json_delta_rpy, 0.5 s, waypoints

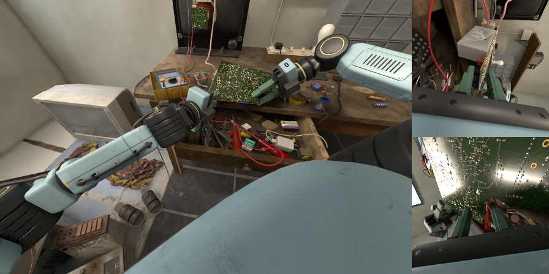R 324 -424 41, 40 66 -64, -20 -62 -76, 37. L 384 -279 58, 39 -89 -22, -7 -27 96, 26. Camera 86 -44 307, 54 -37 -75, -56 -83 0

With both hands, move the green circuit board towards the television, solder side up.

{"right": {"position": {"x": 0.3, "y": 2.2, "z": -1.0}, "rotation": {"roll": -0.3, "pitch": 0.1, "yaw": -0.4}, "grip": 0.00}, "left": {"position": {"x": 0.9, "y": -2.3, "z": -0.7}, "rotation": {"roll": 0.2, "pitch": 0.4, "yaw": 0.0}, "grip": 0.00}}
